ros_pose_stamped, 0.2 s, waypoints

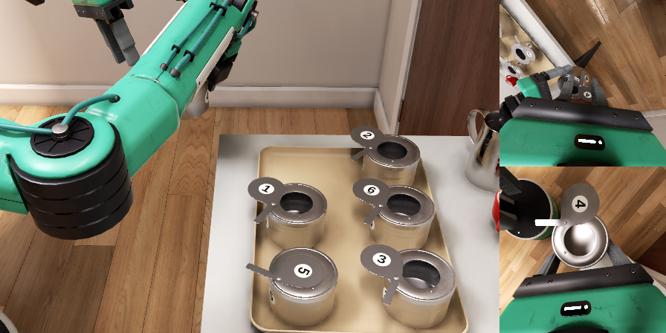R 597 -362 125, -3 42 -91, 100 8 0, 86. L 528 -298 198, 14 -31 -94, 9 95 -30, 33. Camera 74 -1050 663, 54 56 -63, 72 -69 0
right_pose: {position: {x: 0.5974, y: -0.3623, z: 0.1252}, orientation: {x: -0.664, y: -0.716, z: -0.148, w: 0.156}}
right_gripper: {position: 0.0858}
left_pose: {position: {x: 0.5276, y: -0.2977, z: 0.1982}, orientation: {x: 0.034, y: 0.985, z: -0.153, w: 0.078}}
left_gripper: {position: 0.0326}

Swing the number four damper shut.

right_pose: {position: {x: 0.5973, y: -0.3636, z: 0.1254}, orientation: {x: -0.664, y: -0.716, z: -0.148, w: 0.157}}
right_gripper: {position: 0.0776}
left_pose: {position: {x: 0.5331, y: -0.3094, z: 0.1595}, orientation: {x: 0.038, y: 0.985, z: -0.151, w: 0.075}}
left_gripper: {position: 0.0215}
